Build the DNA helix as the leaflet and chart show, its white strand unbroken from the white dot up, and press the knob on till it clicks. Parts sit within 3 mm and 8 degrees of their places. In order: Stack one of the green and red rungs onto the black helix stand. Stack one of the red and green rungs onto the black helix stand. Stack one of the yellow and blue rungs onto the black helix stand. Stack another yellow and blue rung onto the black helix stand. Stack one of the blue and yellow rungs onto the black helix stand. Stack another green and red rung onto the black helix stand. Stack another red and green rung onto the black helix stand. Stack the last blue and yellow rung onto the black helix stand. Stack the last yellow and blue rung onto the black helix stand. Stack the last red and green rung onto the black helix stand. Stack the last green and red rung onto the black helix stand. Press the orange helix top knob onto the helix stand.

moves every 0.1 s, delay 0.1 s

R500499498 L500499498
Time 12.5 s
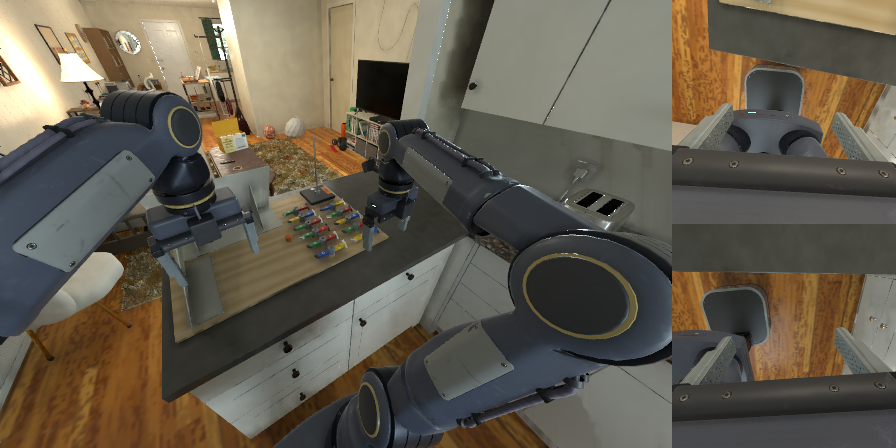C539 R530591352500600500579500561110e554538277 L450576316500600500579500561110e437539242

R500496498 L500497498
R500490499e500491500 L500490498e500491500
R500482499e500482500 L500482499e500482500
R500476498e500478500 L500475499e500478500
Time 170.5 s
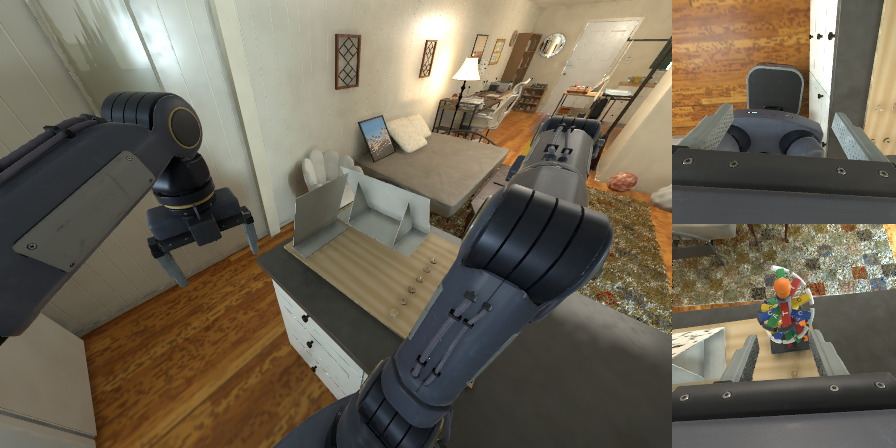C539 R625576377545577546571501430056e548537291 L450576316500600500579500561110e436539242

hold
hold
hold
hold
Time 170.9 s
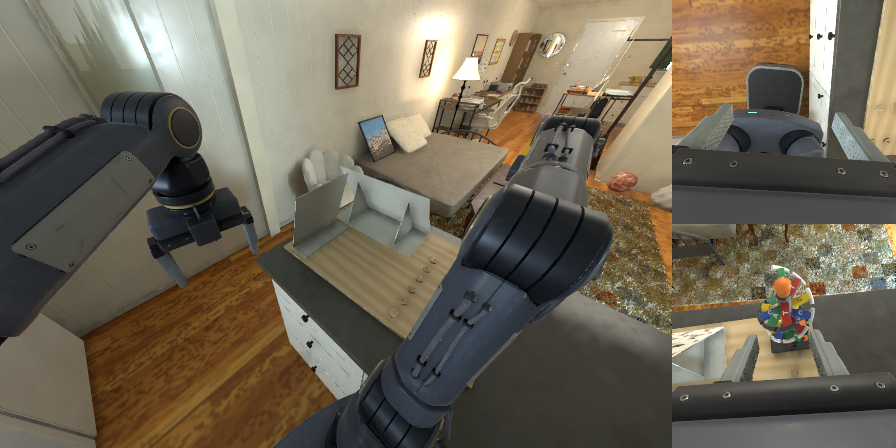C539 R625576377544577546571501430056e548537291 L450576316500600500579500561110e436539242

hold
hold
hold
hold
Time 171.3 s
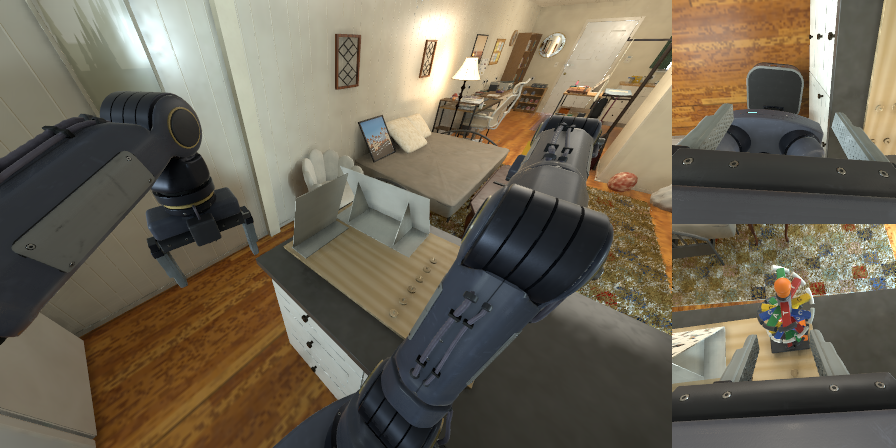C539 R625576377544577546571501430056e548537291 L450576316500600500579500561110e436539242

done
